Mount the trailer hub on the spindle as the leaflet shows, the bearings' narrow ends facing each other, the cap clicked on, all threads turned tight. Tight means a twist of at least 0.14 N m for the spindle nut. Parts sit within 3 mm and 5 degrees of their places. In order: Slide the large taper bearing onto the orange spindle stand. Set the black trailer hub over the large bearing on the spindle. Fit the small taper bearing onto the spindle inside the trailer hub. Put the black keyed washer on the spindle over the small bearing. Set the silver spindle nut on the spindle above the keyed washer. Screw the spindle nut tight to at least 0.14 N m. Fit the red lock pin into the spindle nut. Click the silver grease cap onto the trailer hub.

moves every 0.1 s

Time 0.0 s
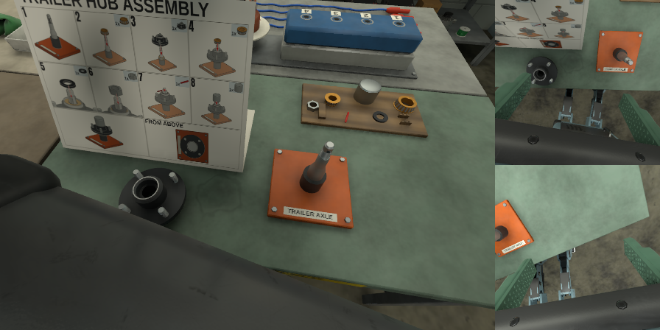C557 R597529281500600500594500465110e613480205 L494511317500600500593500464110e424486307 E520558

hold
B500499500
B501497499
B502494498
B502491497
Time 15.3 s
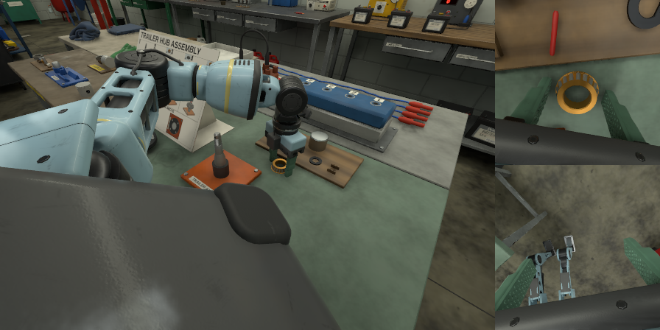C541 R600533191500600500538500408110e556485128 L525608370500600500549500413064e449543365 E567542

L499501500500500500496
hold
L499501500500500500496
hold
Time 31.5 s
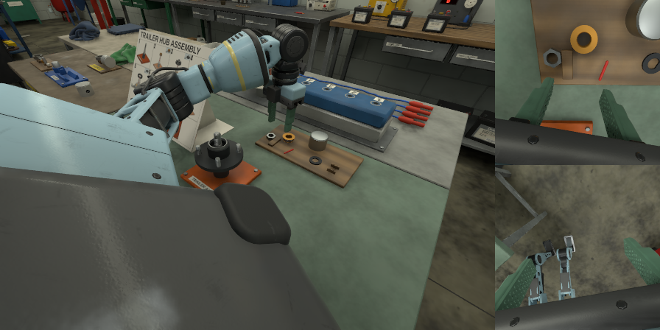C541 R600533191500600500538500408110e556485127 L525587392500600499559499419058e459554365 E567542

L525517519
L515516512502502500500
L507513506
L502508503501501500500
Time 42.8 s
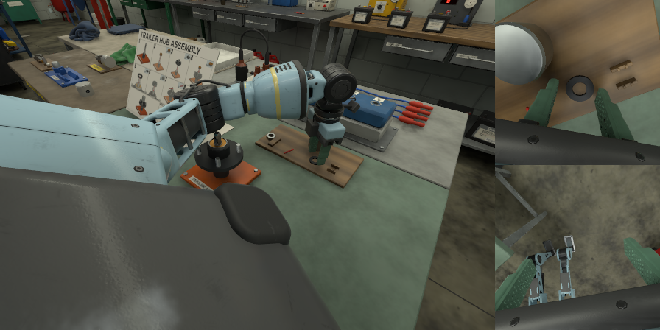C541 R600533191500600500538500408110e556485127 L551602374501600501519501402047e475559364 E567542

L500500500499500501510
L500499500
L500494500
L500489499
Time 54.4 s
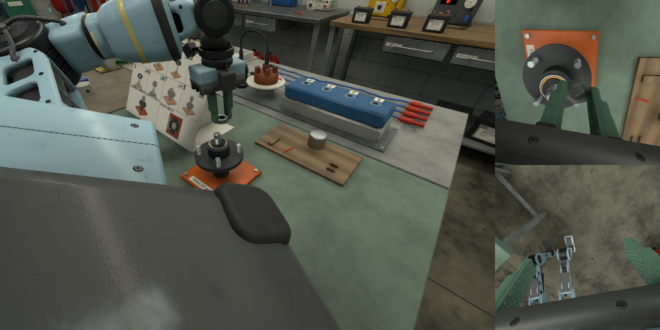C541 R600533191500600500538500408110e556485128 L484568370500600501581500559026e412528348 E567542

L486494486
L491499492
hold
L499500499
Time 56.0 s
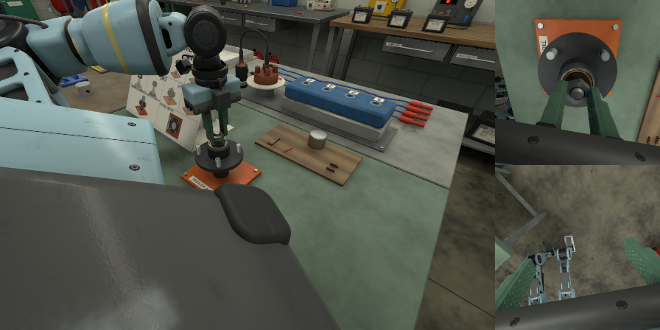C541 R600533191500600500538500408110e556485127 L483575361500600500581500559026e408527344 E567542

hold
hold
hold
L500502500500522500500
L500502500500545500500
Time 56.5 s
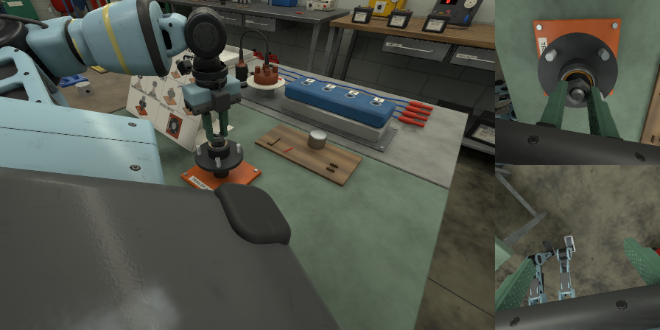C541 R600533191500600500538500408110e556485128 L483575361500600500588500548026e408527344 E567542

L500502500500554500500e500507502
L500502500500555500500
L500502500500555500500e501507502
L500502500500555500500
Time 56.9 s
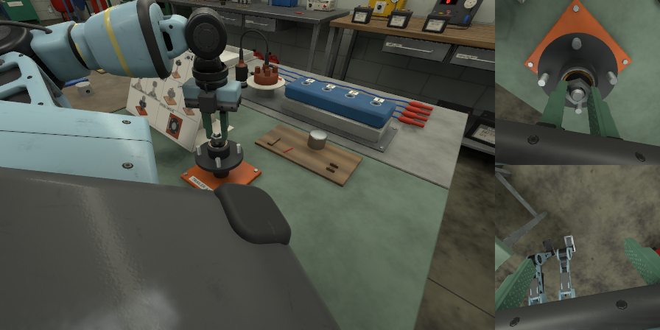C541 R600533191500600500538500408110e556485128 L483576361500600500595500470026e408529345 E567542

L500502500500555500500
L500502500500554500500e499506501
L500502500499554500500
L500502500499555500500
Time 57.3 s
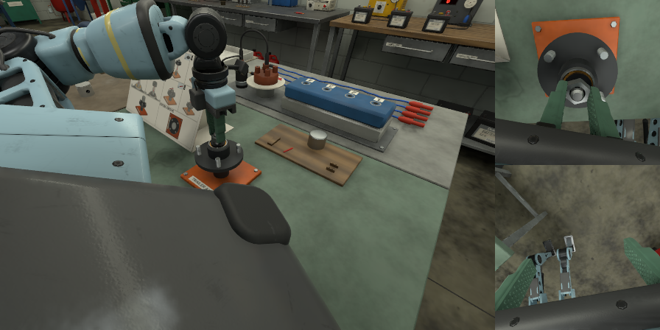C541 R600533191500600500538500408110e556485128 L483576361500600500544500410026e408531346 E567542

L500502500499555500500e499506501
L500502500499555500500
L500502500499555500500
L500502500499555500500e500505501
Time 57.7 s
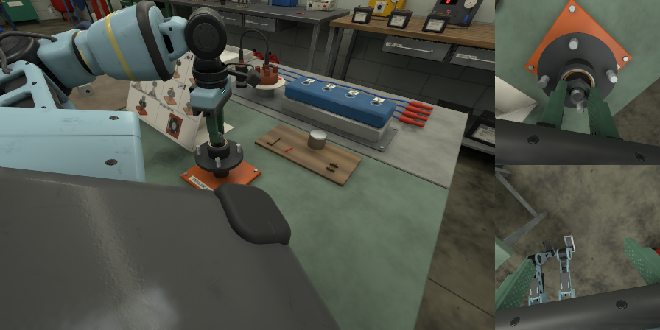C541 R600533191500600500538500408110e556485128 L483576361500600500464500407026e409533346 E567542

L500502500499555500500
L500502500499555500500
L500502500499554500500e500505501
L500502500499555500500
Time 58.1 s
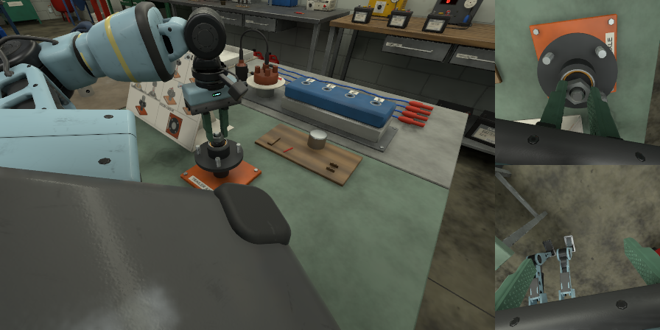C541 R600533191500600500538500408110e556485128 L483575361500600500408500462026e409535346 E567542

L500502500499555501500
L500502500499552501500e501504502
L500502500499538500500
L500502500500522500512
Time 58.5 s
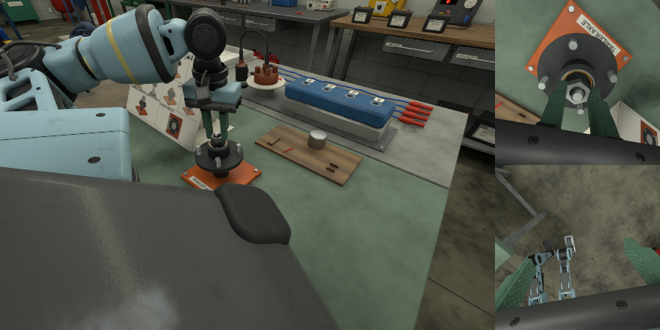C541 R600533191500600500539500408110e556485128 L483576361500600500405500532026e409536347 E567542

L500502500500510501500
hold
hold
L499500500500496500500
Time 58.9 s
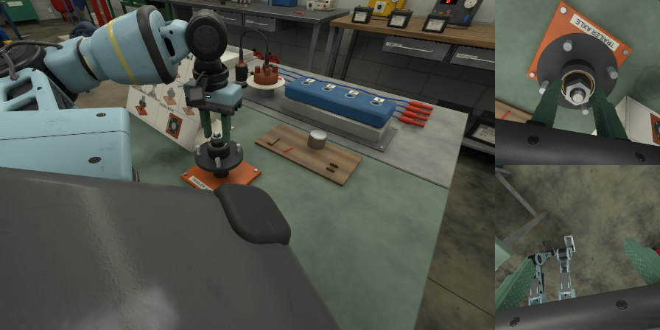C541 R600533191500600500538500408110e556485127 L483576361499600500409499540038e409536347 E567542

L499500500500477500500
L500500500500457500500e500499500
L500500501500448500500
L500499501500447500500
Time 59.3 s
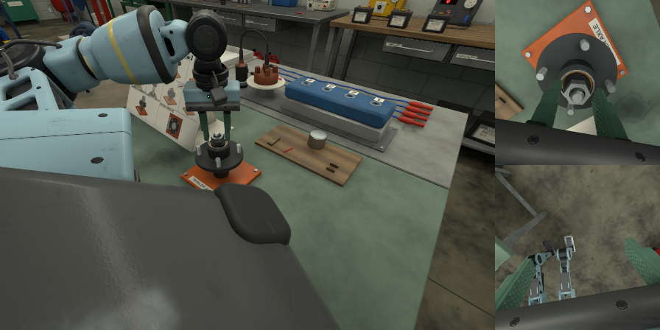C541 R600533191500600500538500408110e556485127 L483576362500600500401500488038e409535347 E567542

L500499500500446500500e499498499
L501500499500446500500
L501500500500446500500
L500500500501446500500e499497499
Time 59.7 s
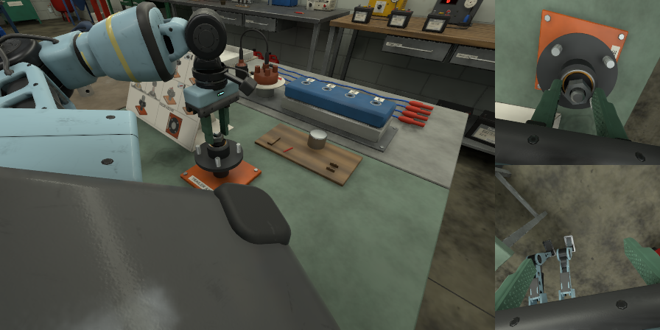C541 R600533191500600500538500408110e556485127 L483576361500600500441500419038e409533346 E567542

L500500500501446500500
L500500500500446500500
L500500500499446500500e499497499
L500499500500446500500
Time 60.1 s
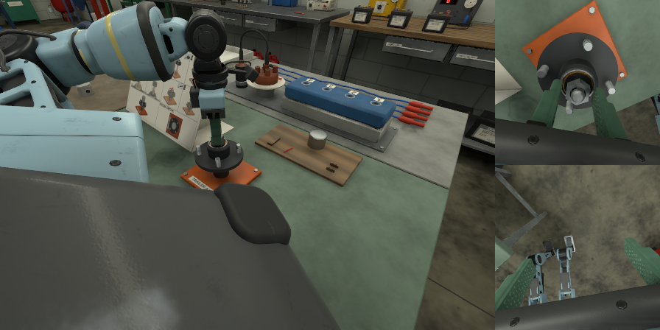C541 R600533191500600500538500408110e556485128 L483576361500600500518500402038e408532346 E567542

L500499500500446500500
L500500500500446500500e500496499
L500500500500446500500
L500500500500446500500
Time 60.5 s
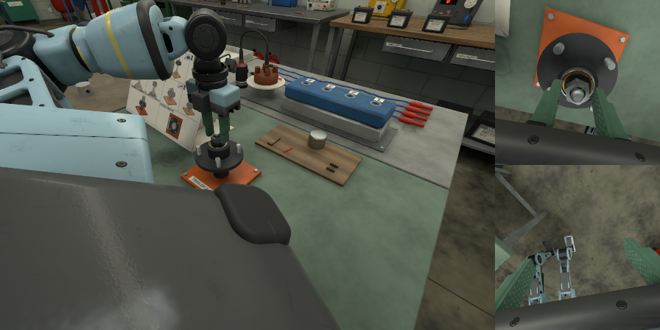C541 R600533191500600500538500408110e556485127 L483576361500600500584500446038e408530345 E567542

L500500500500446500500e500497499
L500500500500446500500
L500500500500446500500
L500499500500449500500e501495499
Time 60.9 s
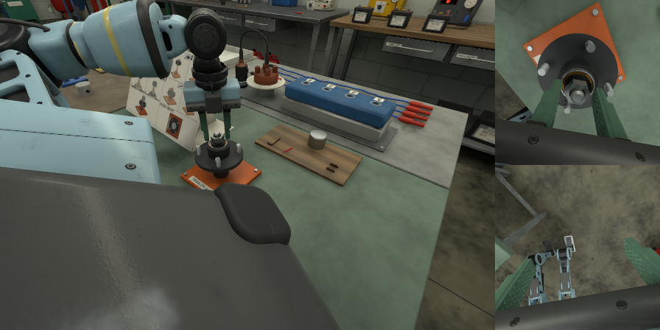C541 R600533191500600500538500408110e556485127 L483576361500600500597500525038e408527344 E567542

L500499500500463500500
L500500500500479500500
L500500500500491500500
L500500500
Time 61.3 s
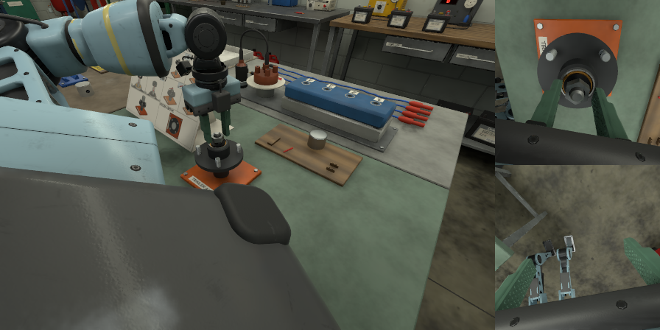C541 R600533191500600500538500408110e556485127 L483576361500600500581500559038e408526344 E567542

hold
L500500500500500500476
L500500500
hold
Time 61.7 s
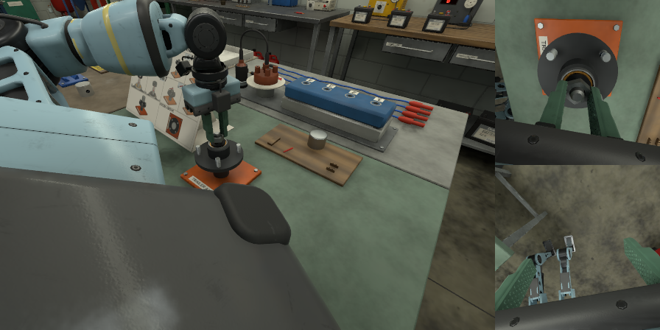C541 R600533191500600500538500408110e556485127 L483576361500600500581500559026e408526344 E567542

hold
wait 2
L500500500500523500500
L500500500500545500500e500507502
L500500500500553500500
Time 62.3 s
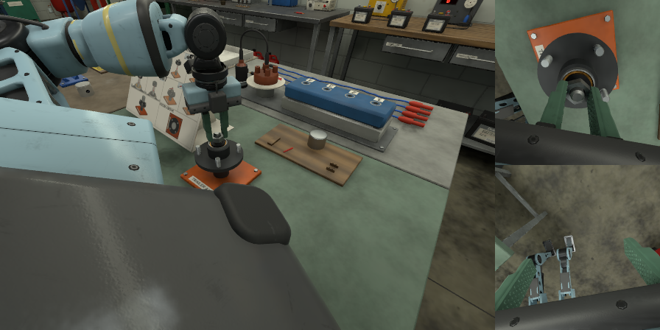C541 R600533191500600500538500408110e556485127 L483576361500600500596500530026e408528345 E567542

L500500500500554500500
L500500500500554500500e501506502
L500500500500554500500
L500500500500554500500
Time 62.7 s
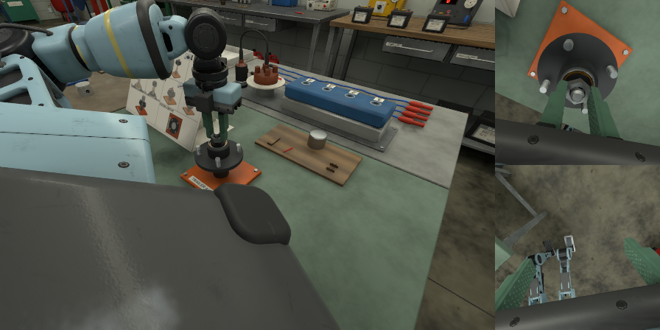C541 R600533191500600500538500408110e556485127 L483576361500600500587500451026e408530345 E567542

L500500500500554500500e499506501
L500500500500555500500
L500500500500555500500
L499500500499554500500e500505501
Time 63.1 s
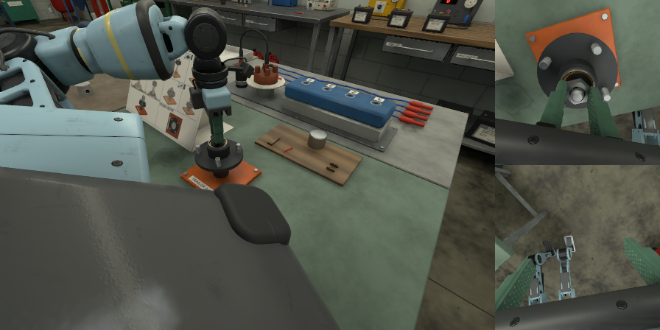C541 R600533191500600500538500408110e556485127 L483576361500600500523500403026e408531346 E567542

L499500500499554500500
L500500500500554500500
L500500500500553500500e501506502
L500500500499553500500
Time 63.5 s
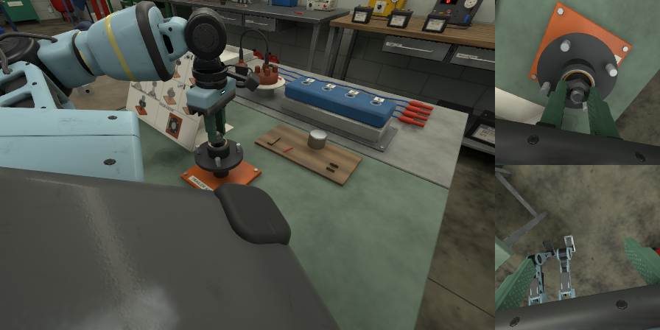C541 R600533191500600500538500408110e556485128 L483576361500600500445500416026e409534346 E567542

L499500500499554500500
L499500500500554500500
L500501501500554500500e500505501
L500501501499554500500
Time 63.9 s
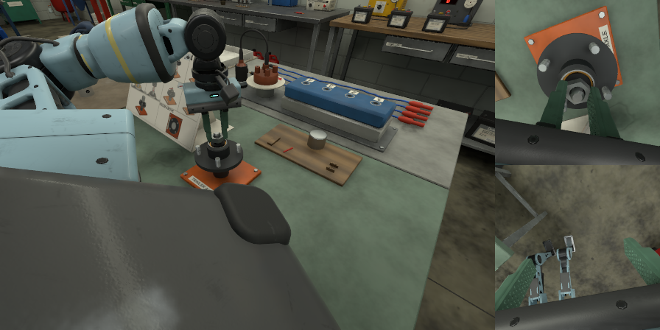C541 R600533191500600500538500408110e556485128 L483576361500600500404500473026e408535347 E567542

L500501501500551500500
L500500501500537500500e501503501
L500500501500521500512
L500500501500509500500
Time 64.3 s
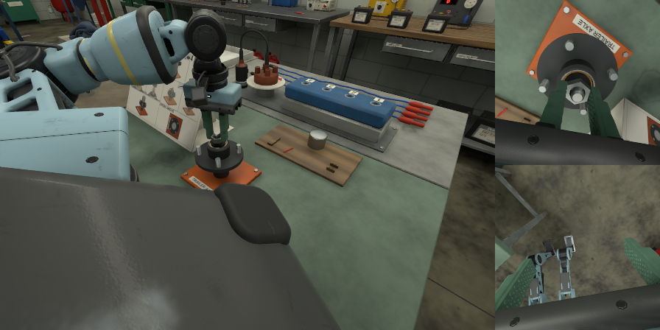C541 R600533191500600500538500408110e556485128 L483576361500600500407500536026e409537347 E567542

hold
hold
L500500499500496500500
L500500499500478500500
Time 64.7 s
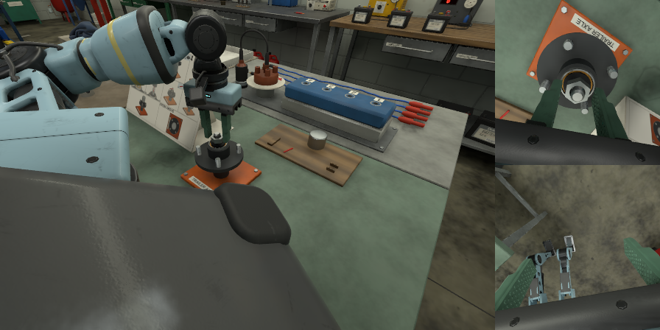C541 R600533191500600500538500408110e556485127 L483576361500600500408500538038e409536347 E567542

L500500500500457500500e501499500
L500500500500448500500
L500500500500447500500
L499500500500446501500e499495499
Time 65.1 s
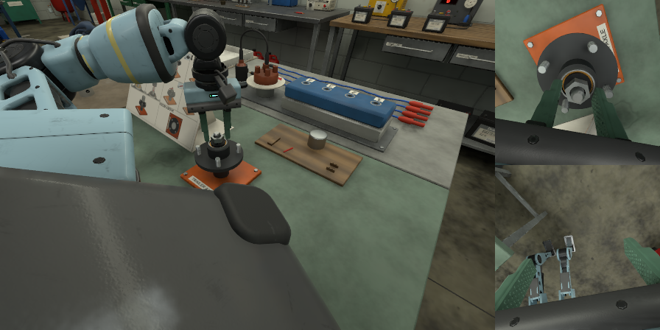C541 R600533191500600500538500408110e556485127 L483576361500600500405500468038e409535346 E567542

L500500500500446501500
L500500500500446500500e501499500
L500500500500446500500
L500500500500446500500
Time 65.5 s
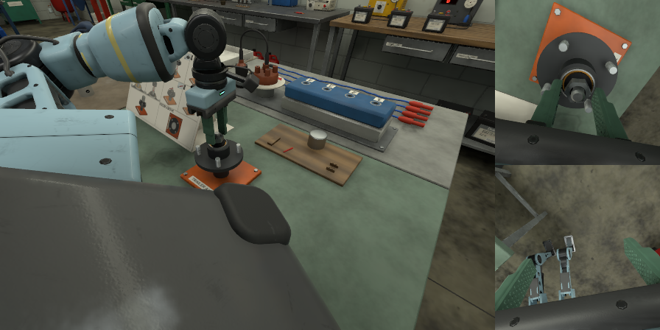C541 R600533191500600500538500408110e556485127 L483576361500600500459500409038e408534346 E567542

L500500500500446500500e500496499
L500500500501446500500
L500500500501446500500
L500500500500446500500e500496499
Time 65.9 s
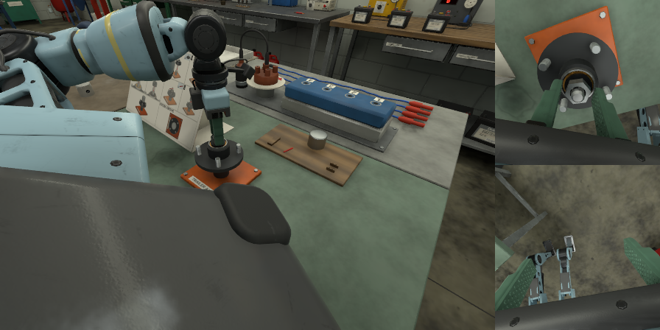C541 R600533191500600500538500408110e556485127 L483576361500600500538500407038e408531345 E567542

L500500500500446500500
L500500500500446500500e500497499
L500500500500446500500
L500500500500446500500
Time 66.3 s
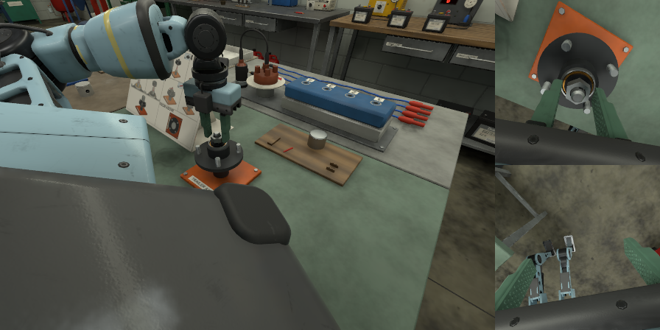C541 R600533191500600500538500408110e556485127 L483576361500600500593500464038e408529345 E567542

L500500500500446500500e500496499
L500500500500446500500
L500500500500449500500
L500500500500463500500e499497499
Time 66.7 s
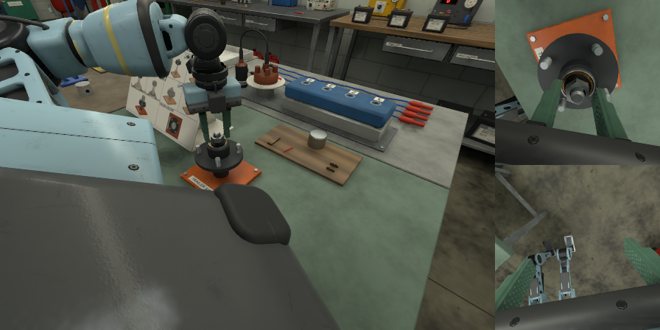C541 R600533191500600500538500408110e556485127 L483576361500600500591500542038e408526344 E567542

L500500500500479500500
L500500500500491500500
hold
hold
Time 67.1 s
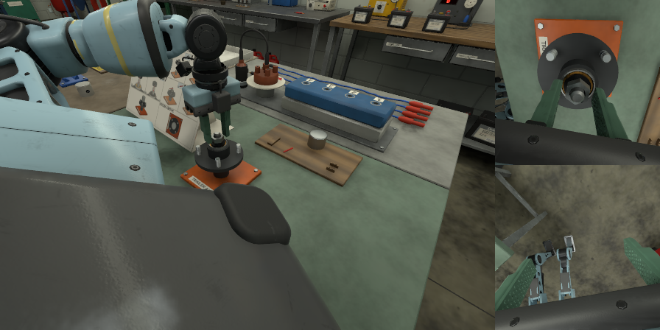C541 R600533191500600500538500408110e556485127 L483576361500600500581500559038e408527344 E567542

L500500500500500500476
hold
hold
hold
